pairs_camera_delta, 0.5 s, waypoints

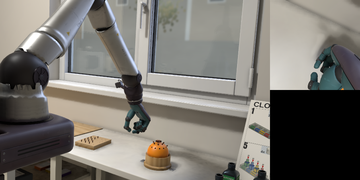R -16 177 1182, -37 93 -5, 72 32 62, 2, tips 18 34 106, 18 60 108, 6 43 74, -10 41 66, -21 39 59. Base. Camera 410, 5 -99 -12

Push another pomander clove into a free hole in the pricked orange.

position x=-155 y=+15 z=+85 rotation rx=+1.2 ry=+1.2 rz=-21.9 grip=+1 thumb thumb_x=+0 thumb_y=+0 thumb_z=+0 index index_x=+0 index_y=+0 index_z=+0 middle middle_x=+0 middle_y=+0 middle_z=-1 ring ring_x=+0 ring_y=+0 ring_z=+0 little little_x=+0 little_y=+0 little_z=+0 | base forward=+0 left=+0 turn_left=+0.0
